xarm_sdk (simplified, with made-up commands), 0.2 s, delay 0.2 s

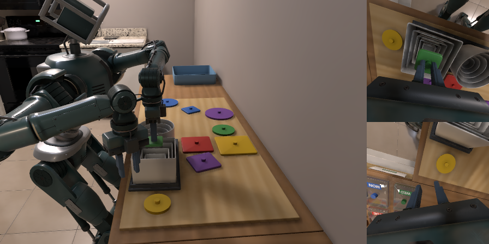R 342 -401 185, 0 0 -100, 76 65 0, 32. L 363 -183 178, 0 0 -100, -24 97 0, 16. Base. Camera 570 -1016 625, -11 90 -42, 99 12 0
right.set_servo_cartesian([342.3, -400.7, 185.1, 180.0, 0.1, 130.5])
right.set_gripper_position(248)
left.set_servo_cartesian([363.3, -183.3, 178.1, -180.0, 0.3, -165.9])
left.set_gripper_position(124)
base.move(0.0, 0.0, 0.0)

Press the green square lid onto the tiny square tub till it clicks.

right.set_servo_cartesian([342.4, -400.4, 184.8, 180.0, 0.1, 130.5])
left.set_servo_cartesian([363.3, -182.8, 167.0, -179.8, 0.3, -166.0])
left.set_gripper_position(62)
base.move(-0.1, 0.0, 0.0)
